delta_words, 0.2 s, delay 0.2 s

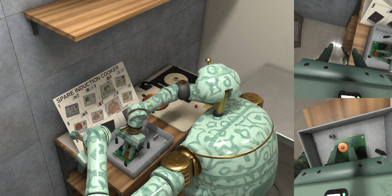R -73 1047 941, -20 95 -23, -76 0 65, 26. L -212 927 781, -28 93 25, 66 0 75, 59. Base. Camera 1079, 1 61 79, 100 -1 0

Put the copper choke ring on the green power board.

R down 6 close 10 L right 0 B500500500
